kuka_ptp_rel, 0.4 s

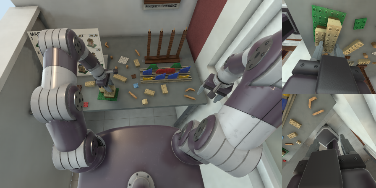R joints 35 -12 38 115 0 38 0, 281 -342 220, 1 0 -100, -58 -82 0, 71. L joints 3 37 26 92 26 29 55, 450 164 66, -3 -21 -98, 99 -15 0, 39. Torso joints 690. Base. Camera 7 -4 787, 47 -3 -88, -6 -100 0

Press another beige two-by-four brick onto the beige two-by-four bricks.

R: PTP_REL {A1 0.05, A2 -0.02, A3 0.01, A4 0.02, A5 0.02, A6 -0.02, A7 -0.07}
L: PTP_REL {A1 -0.49, A2 -2.82, A3 -1.05, A4 1.76, A5 -1.75, A6 2.00, A7 1.48}
